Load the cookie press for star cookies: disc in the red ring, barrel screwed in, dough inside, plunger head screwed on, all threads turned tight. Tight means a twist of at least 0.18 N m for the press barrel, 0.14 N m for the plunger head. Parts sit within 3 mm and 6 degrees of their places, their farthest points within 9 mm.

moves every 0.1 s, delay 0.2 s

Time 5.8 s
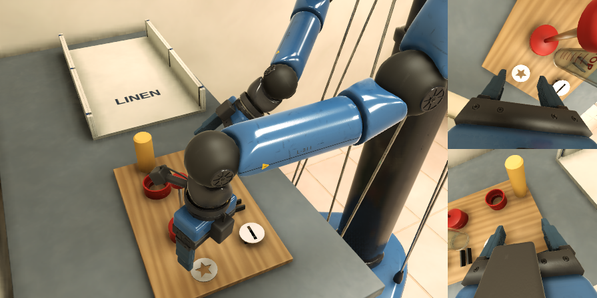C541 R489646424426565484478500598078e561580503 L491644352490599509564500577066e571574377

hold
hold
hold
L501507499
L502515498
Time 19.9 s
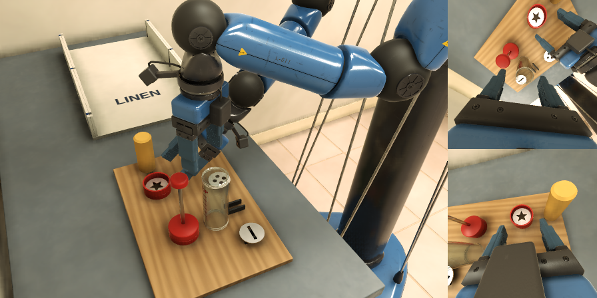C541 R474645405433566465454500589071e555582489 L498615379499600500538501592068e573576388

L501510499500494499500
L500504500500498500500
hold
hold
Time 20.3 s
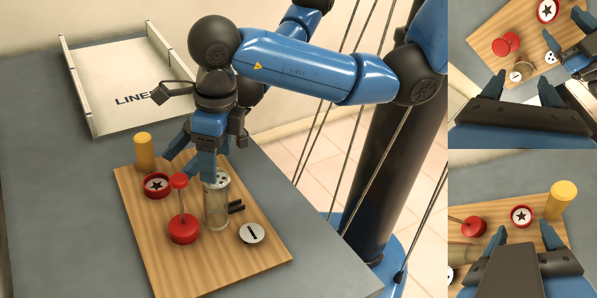C541 R474646405433566465454500589071e555582489 L498618378500600500530500595068e576577388

hold
L500499500
hold
L499499500
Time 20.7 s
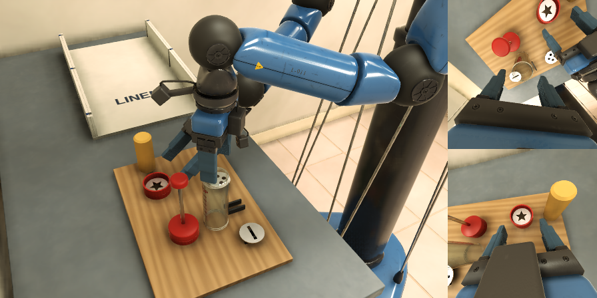C541 R474646405433566465454500589071e555582489 L498618379500600500530500595068e576577388

hold
hold
hold
R497502498 L500506500
R493506496 L499513500
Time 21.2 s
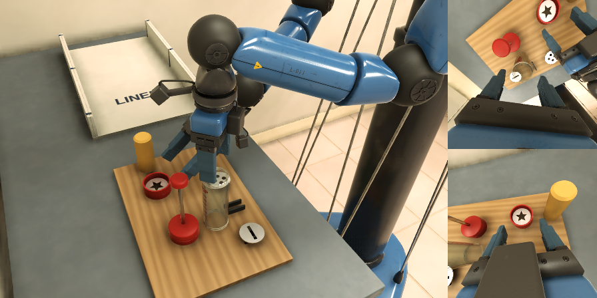C541 R474646405433566465454500589071e555582489 L498618379500600500530500595068e576577388

R491509495 L500518500
R489510494 L500521500
R489510493 L500518500
R489509493499500500500 L500512500
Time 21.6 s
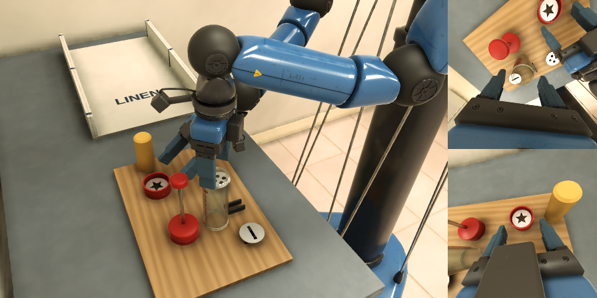C541 R470649403433566466454500589071e552582485 L498625379500600500530500595068e577577388

R491508495
R493506497 L500501500500500500500
R497504498
R499501499
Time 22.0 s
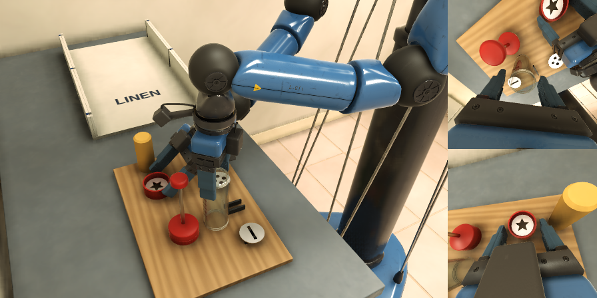C541 R466653401433566465454500589071e549582480 L498629379500600500530500595068e577578388

hold
R500499500500500500477 L501499500500500500473
hold
L500500500
hold
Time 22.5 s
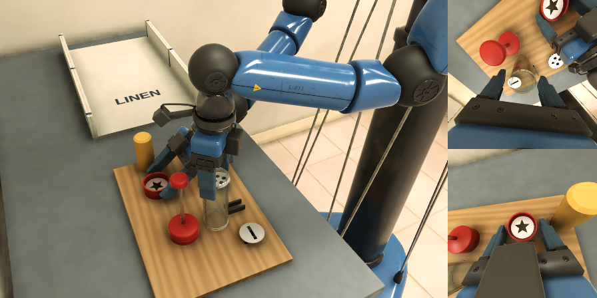C541 R466653401433566465454500589071e549582480 L498629379500600500530500595068e577578388

hold
hold
hold
L499496498
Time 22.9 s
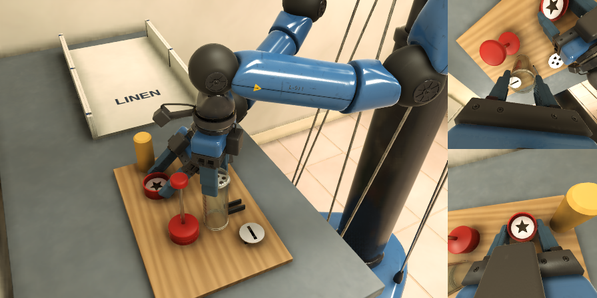C541 R466653401433566465454500589059e549582480 L498629379500600500530500595049e577578388

L498492496
L498485496
L499480498
L500482499
L500488500
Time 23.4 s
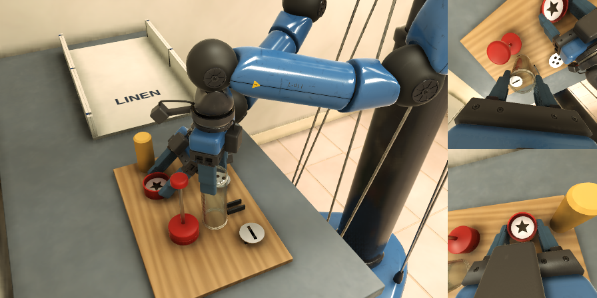C541 R466653401433566465454500589059e549582480 L497623377500600500530500595049e576577388

L500494500
hold
hold
hold
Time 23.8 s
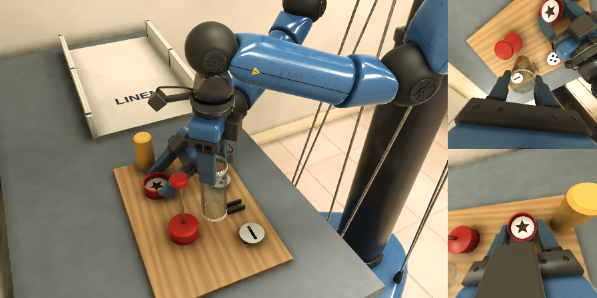C541 R466653401433566465454500589059e549582480 L497620377500600500530500595049e575577388

hold
L498497506
L494494513
L483488518500499500500
L472483519
